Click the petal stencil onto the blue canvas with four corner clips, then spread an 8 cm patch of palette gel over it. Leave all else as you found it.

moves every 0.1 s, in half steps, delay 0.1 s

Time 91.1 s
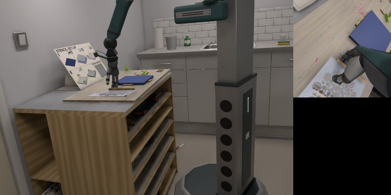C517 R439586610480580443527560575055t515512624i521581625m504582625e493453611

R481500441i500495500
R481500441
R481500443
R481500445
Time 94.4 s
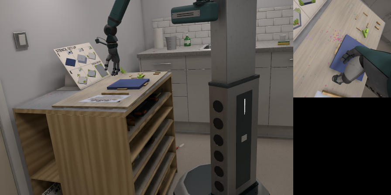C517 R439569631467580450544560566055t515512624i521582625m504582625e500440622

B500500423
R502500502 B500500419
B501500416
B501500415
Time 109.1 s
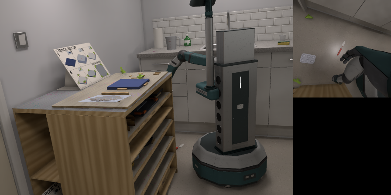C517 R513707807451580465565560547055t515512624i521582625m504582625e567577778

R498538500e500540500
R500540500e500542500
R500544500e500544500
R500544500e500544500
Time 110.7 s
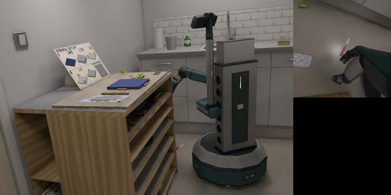C517 R513741807451580465565560547055t515512624i521582625m504582625e567611778

R500544500e500544500
R500544500e500544500
R500542500e500542500
R500542500e500540500
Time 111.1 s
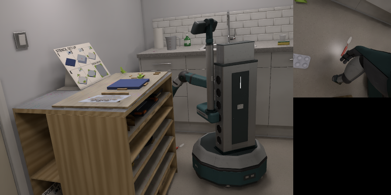C517 R513750807451580465565560547055t515512624i521582625m504582625e567620778

R500538500e500538500
R500538500e500538500
R502536500e502536500
R502532500e502534500
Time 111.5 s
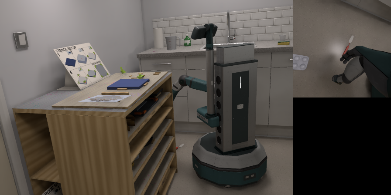C517 R513758807451580465565560547055t515512624i521582625m504582625e567628778

R500524500e502528500
R498516500e502520500
R500512500
hold
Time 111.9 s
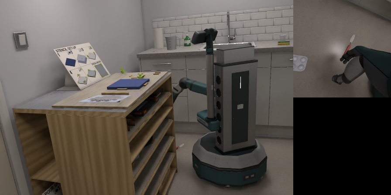C517 R513763807451580465565560547055t515512624i521582625m504582625e567634778

hold
hold
hold
R522524508494526491500t500502500i500498500m500498500
R542546516490554481500t500505500i500497500m500499500
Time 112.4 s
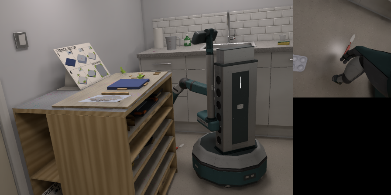C517 R513763807451580465565560547055t515512624i521582625m504582625e567635778

R550558519490564478500t500504500i500496500m500496500
R550556517492564477500t500508500i500495500m500498500
R550558517493564475500t500503500m500496500
R548556517495564472500t500506499i500496500m500498500
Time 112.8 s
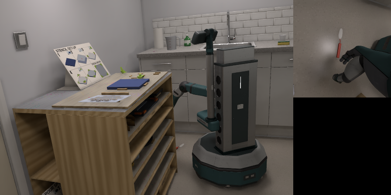C517 R523774811452585480585551511047t515516624i521578625m504579625e567645782

R548558517496564470500t501515497i499490498m500494499
R546558518498562470500t500503500i500496500m500496500
R544556518500560467500m500496501
R540550517500556469500t499498501i500500501m500500501
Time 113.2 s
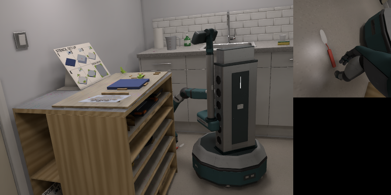C517 R534787816465594497589532468029t516527623i521569624m504574625e569660786

R526534509502536479500t500506499i500496499m500498499
R511516504t500499500i500501500m500498500
Ri500502500
R500500498500500500500i500503501
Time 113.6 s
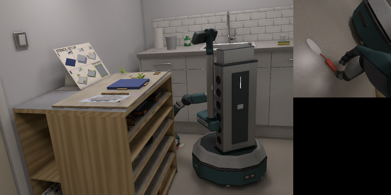C517 R540794819480598505581519445028t515527623i521568625m504572625e572674787

hold
hold
R500518500
R502534498
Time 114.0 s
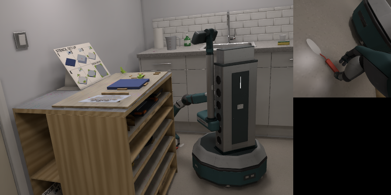C517 R540794818480598505581519445033t515523624i521572626m504571626e572674787

R504542497
R500538498502500502500
R502538498
R502532498
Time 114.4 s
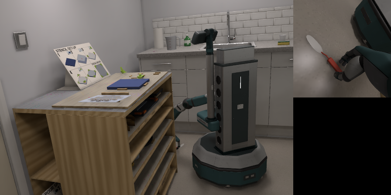C517 R540802818480598505581519445033t515523624i521572626m504571626e573683785

R502522498
R500512500
hold
hold
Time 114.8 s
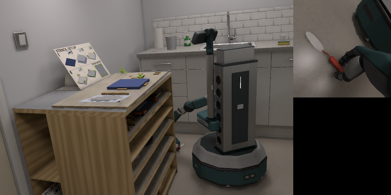C517 R541806817480598505581519445033t515523624i521571625m504571626e575689784

R500510502498500498500t500504500i499496500m500496500
R501508504497500496500i499498500m500498500
R503508504498500498500t501510498i499494499m500496499
Rt501516496i499489498m500494498
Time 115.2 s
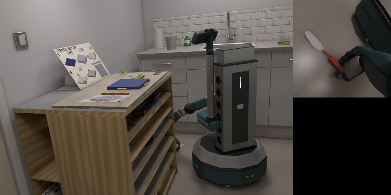C517 R540806817482598504581517444029t515525624i521570625m504569626e576694782

Rt501517495i499487497m500493498
hold
Rt501511497i500491498m500496499
Ri500490498m500496499
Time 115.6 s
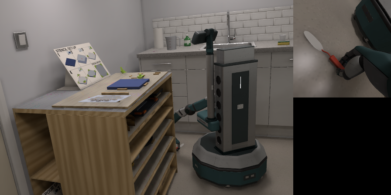C517 R540806817483598503581516444014t516535622i520565624m504564624e577695782

Rm500495499
Rt501512496i500489497
Rt501513496m500494498
Ri500489497
R500498500
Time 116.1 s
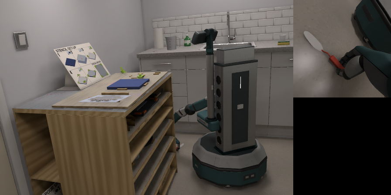C517 R541806817482598503581516444013t516535622i521564625m504563625e577695782

R498472500
R498440500
R500420502
R502418500
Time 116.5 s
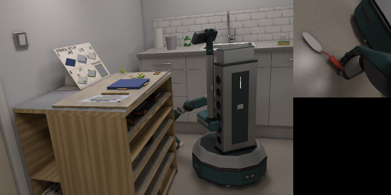C517 R540800818482598504581517444013t515535623i521563625m504563624e573684785

R500422500
R500430500
R500454500
R500478500t502515496
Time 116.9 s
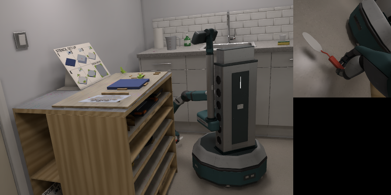C517 R540785818482598504581517444013t515535623i521563625m504563624e571664787

hold
hold
R500500500
hold
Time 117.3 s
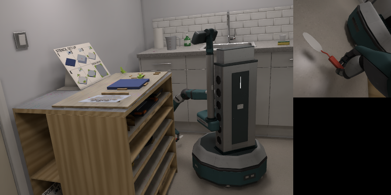C517 R540782818482598503581517444013t516535623i521564625m504563624e571661788

B500500499
B498500494
B495500484
B491500471
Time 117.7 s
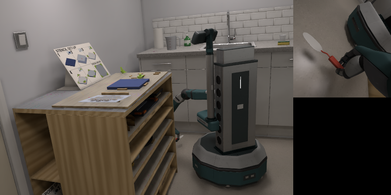C517 R542782818482598504581517443013t516535623i521564625m504563624e571661788

R502500502 B488500458
B484501448
B482501439
B479501432
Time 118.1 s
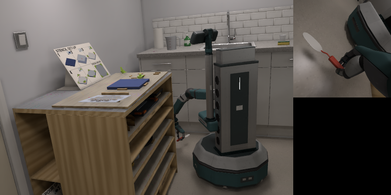C517 R560782825483598506571517432013t516535623i521564625m504563624e585661791

R502500502 B478502426
B476502421
B476502420
B476502421
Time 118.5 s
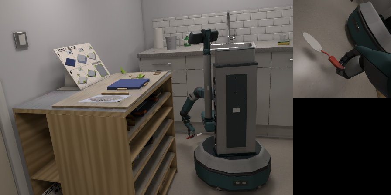C517 R585782830484598509556517419013t516535623i521564625m504563624e599661792

B476502421
Rt502515494m500495499 B477502426
B479501432
B481501439
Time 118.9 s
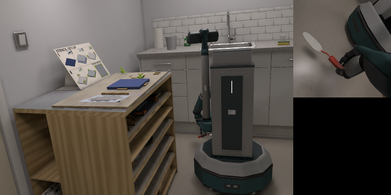C517 R613782830487598513537517409013t516535623i521564625m504563625e619661789

B484501447
R498500500 B487501458
R496500501 B491501470
B495500482
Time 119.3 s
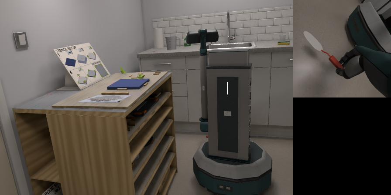C517 R631782826489598515523517404013t516535623i521564625m504563625e632661784

B497500493
R498500498 B489500499
B475500500
B460500501
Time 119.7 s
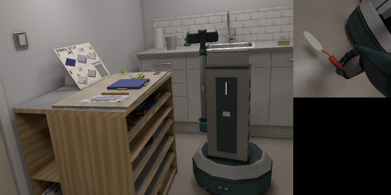C517 R632782823489598515521517404013t516535623i521564625m504563625e634662781

B449500502
B442500502
B441500501
B445500501
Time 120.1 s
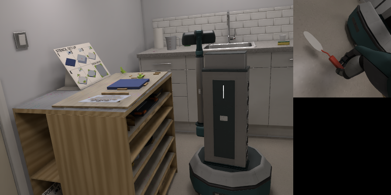C517 R621782804489598515521517404013t516535623i521564625m504563625e624661764

B453500501
B466500501
B482500500
hold
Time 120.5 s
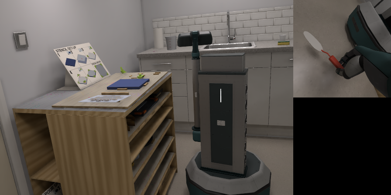C517 R612782788489598515522517404013t516535623i521564625m504563625e615661746

hold
R500492498502496502500 B500500500
R497448493512480512500
R495398487522460520500
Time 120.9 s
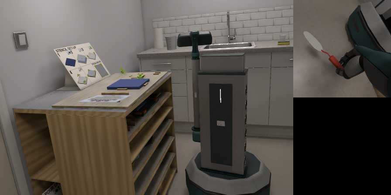C517 R612781787487598516524519405013t516535623i521564625m504563625e614660745

R497368482529448523500
R496366480528444521500
R494366481528442519500
R493368483527438515500
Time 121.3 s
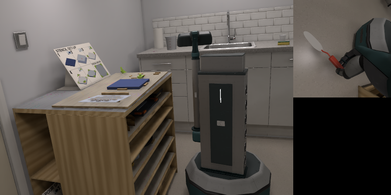C517 R610753784464589527551543426013t516535623i521564625m504563625e615626739

R491364487525434512500
R492364489524432510500
R490366492523430506500
R491366494523428502500t501514495m501494498
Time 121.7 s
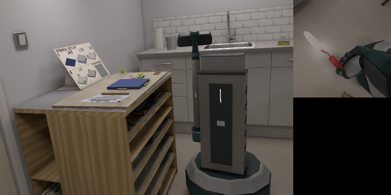C517 R608725781445581521574559467013t516535623i521564625m504563625e617600722

R489366496522426498500
R487366496522424496500
R485366497519424492500
R483364497519426490500
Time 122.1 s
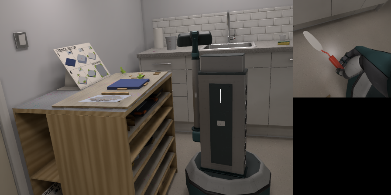C517 R605696780440580502579559519013t516535623i521564625m504563625e619584702

R481364497520426488500
R479362496520426486500
R478362494517426484500
R477362494517426483500
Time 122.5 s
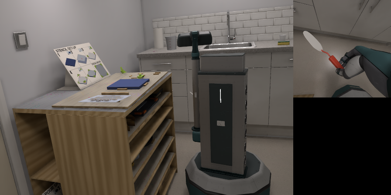C517 R602668778451586484560546565013t516535623i521564625m504563625e620577685

R475364495517428481500
R474362493519430480500
R469362490516432479500
R465364486516434479500
